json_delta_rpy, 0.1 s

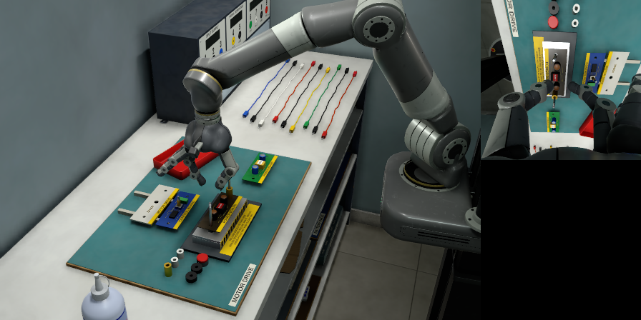R 592 141 180, 0 0 -100, 99 -11 0, 27, tips 0 -26 175, 30 125 157, 0 24 178, -30 125 157. Base. Camera 207 1214 992, 23 -80 -55, -96 -27 -1

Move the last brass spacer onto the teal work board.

{"arm": {"position": {"x": -4.2, "y": -14.5, "z": -0.1}}}
